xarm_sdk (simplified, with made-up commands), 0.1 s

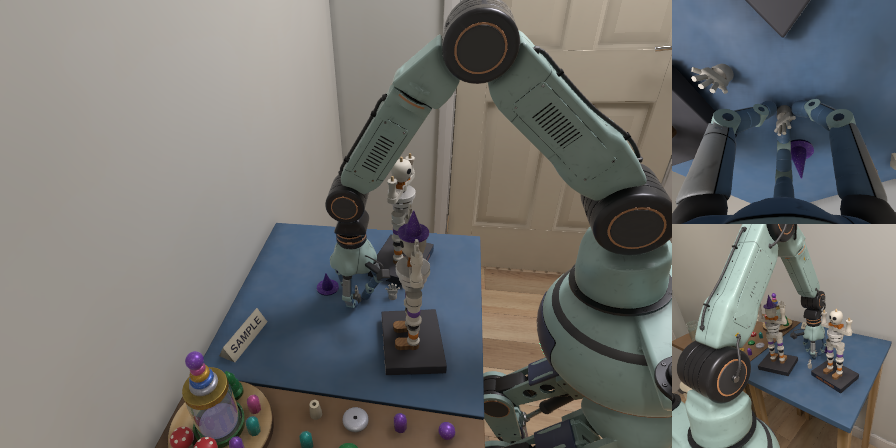R 429 13 815, -1 0 -100, 93 38 0, 23, tips 0 -19 147, 17 9 147, -18 10 147. Base. Camera 241 736 1549, 23 -78 -59, -97 -23 -8
arm.set_servo_cartesian([428.6, 13.4, 815.2, -179.7, -0.2, 112.2])
arm.set_gripper_position(136)
arm.move_thumb(0.0, -18.7, 147.2)
arm.move_index(16.7, 9.5, 146.9)
arm.move_middle(-17.6, 10.0, 146.7)
base.move(0.0, 0.0, 0.0)

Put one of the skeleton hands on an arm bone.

arm.set_servo_cartesian([429.2, 13.6, 814.1, -179.9, -0.2, 112.2])
arm.set_gripper_position(76)
arm.move_thumb(0.0, -12.7, 147.1)
arm.move_index(11.7, 6.5, 146.9)
arm.move_middle(-12.6, 7.1, 146.7)
